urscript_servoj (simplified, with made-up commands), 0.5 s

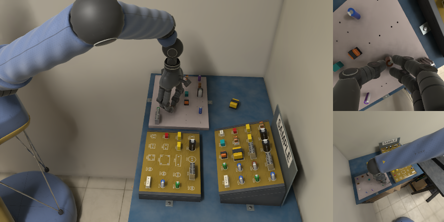R joints -17 128 2 117 -59 24 -52, 575 -587 34, -3 -2 -100, -100 -2 3, 7, tips 0 -15 176, 15 16 179, -15 13 178. Torso joints 548. Base. Camera -195 -1270 928, 55 50 -67, 68 -73 0
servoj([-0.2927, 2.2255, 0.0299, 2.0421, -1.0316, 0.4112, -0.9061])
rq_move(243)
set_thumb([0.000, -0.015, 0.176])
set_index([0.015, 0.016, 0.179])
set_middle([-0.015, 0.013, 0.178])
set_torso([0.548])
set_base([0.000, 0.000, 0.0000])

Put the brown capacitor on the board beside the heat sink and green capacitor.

servoj([-0.2689, 2.2370, 0.0300, 2.0379, -1.0456, 0.4372, -0.9128])
rq_move(255)
set_thumb([0.000, -0.012, 0.176])
set_index([0.015, 0.012, 0.177])
set_base([0.000, 0.000, 0.0002])
